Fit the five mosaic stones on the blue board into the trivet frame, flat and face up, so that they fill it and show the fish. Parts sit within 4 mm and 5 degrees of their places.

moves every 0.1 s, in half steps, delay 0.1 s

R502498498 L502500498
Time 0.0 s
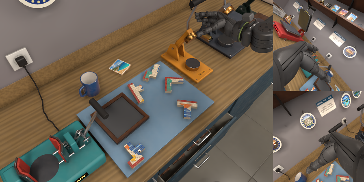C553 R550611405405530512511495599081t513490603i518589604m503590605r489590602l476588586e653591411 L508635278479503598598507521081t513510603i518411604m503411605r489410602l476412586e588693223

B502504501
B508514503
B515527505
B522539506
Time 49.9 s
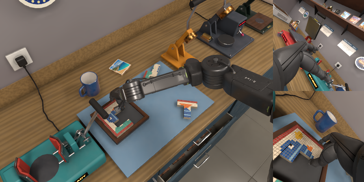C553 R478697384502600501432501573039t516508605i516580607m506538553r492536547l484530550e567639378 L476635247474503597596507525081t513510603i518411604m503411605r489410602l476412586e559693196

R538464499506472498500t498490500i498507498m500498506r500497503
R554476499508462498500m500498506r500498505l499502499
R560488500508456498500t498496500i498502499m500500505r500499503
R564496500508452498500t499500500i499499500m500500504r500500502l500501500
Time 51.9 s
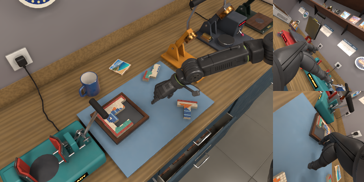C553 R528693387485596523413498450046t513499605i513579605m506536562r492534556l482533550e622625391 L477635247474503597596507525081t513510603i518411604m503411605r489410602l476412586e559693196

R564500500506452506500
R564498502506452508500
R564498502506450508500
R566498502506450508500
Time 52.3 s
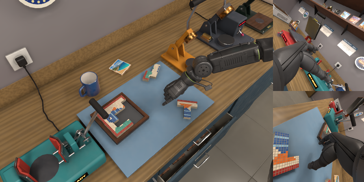C553 R538693387475595521430497428046t513499605i513579605m506536562r492534556l482533550e630622389 L477635247474503597596507525081t513510603i518411604m503411605r489410602l476412586e558693196

R564498502506450508500
R564500502508452508500
R564500502508452508500
R564500502508452508500
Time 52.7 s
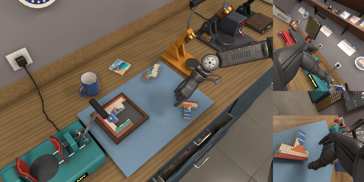C553 R547693388466593517450498413046t513499605i513579605m506536562r492534556l482533550e636620387 L477635247474503597596507525081t513510603i518411604m503411605r489410602l476412586e558693196

R564500502506452508500
R562502502506454506500
R558508502506456506500
R546516501504466504500
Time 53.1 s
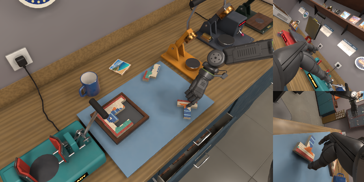C553 R557694388458590510475499403046t513499605i513579605m506536562r492534556l482533550e640619385 L477635247474503597596507525081t513510603i518411604m503411605r489410602l476412586e558693196

R532520501504476502500
R518516498
R508510498502494500500
R504502498500498500500
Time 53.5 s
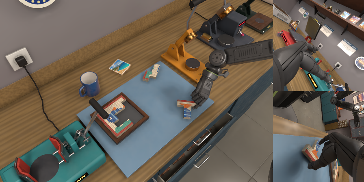C553 R561697388457590507486500401046t513499605i513579605m506536562r492534556l482533550e640619385 L477635247474503597596507525081t513510603i518411604m503411605r489410602l476412586e558693196

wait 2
R500498498
R500504498t500504500i500495500
R500514496
R500524496t500504500i500495500
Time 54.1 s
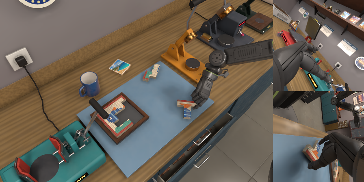C553 R561697388456590506486500401043t513501605i513576605m506536562r492534556l482533550e640619386 L477635247474503597596507525081t513510603i518411604m503411605r489410602l476412586e558693196

R500528496t500504500i500495500
R500526496t500504500i500495500
R500520496t500504500i500495500
R500512496t500503500i500495500
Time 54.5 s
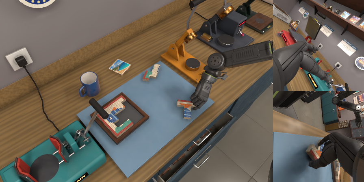C553 R561702388457590506486500401035t513506605i513570605m506536562r492534556l482533550e638620387 L476635247474503597596507525081t513510603i518411604m503411605r489410602l476412586e558693196

Rt500503500i500495500
Rt500504500i500495500
Rt500504500i500495500
Rt500504500i500495500
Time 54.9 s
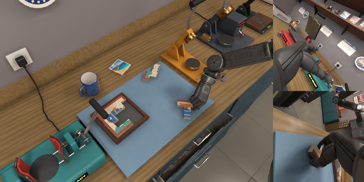C553 R561703388457590506486500401027t513510605i513563605m506536562r492534556l482533550e637621387 L477635247474503597596507525081t513510603i518411604m503411605r489410602l476412586e558693196

Rt500504500i500495500
R502498498t500504500i500495500
Rt500505500i500495500
Rt500505500i500495500
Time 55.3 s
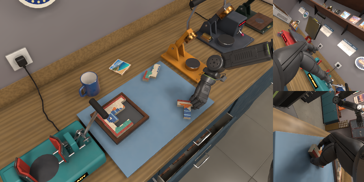C553 R561703388457590506486500401021t513514605i513558605m506536562r492534556l482533550e637621387 L477635247474503597596507525081t513510603i518411604m503411605r489410602l476412586e558693196

Rt500505500i500495500
Rt500501500i500499500
Rt501516496i502484495m500500499r500500499l500500499
Rt503531489i506471486m500500498r500500497l500500498
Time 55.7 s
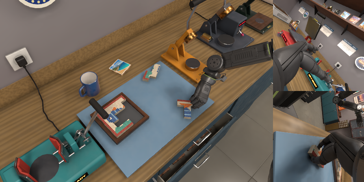C553 R561703388457590506486500401015t513518604i512555605m506536561r492534555l482533550e637621387 L477635247474503597596507525081t513510603i518411604m503411605r489410602l476412586e558693196

Rt505540481i508462477m500500497
Rm500500497l501500498
Rt504540481i508462477m500500497r500500498l501500498
Rm500500497r500500498
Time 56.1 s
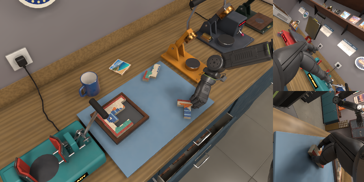C553 R561703388456590506486500401013t513520604i513555605m506536558r492533552l483533547e637621387 L477635247474503597596507525081t513510603i518411604m503411605r489410602l476412586e558693196

Rr500500498l500500498
Rm500500497r500500498l500500498
hold
Rr500500498l502498503
hold
